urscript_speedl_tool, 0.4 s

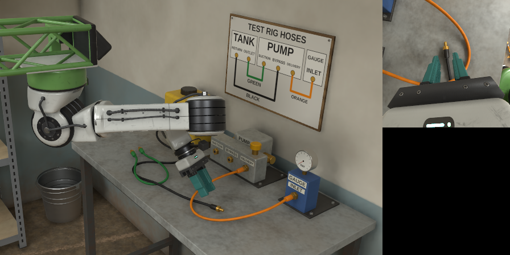R 77 729 1256, 51 80 -33, -54 0 -84, 30. Base. Camera 789, 1 38 92, 100 -4 0

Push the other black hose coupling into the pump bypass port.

speedl(in_tool([0.006, -0.002, 0.068, -0.08, 0.00, 0.11]), a=5)
rq_move(173)
set_base([0.000, 0.000, 0.000])
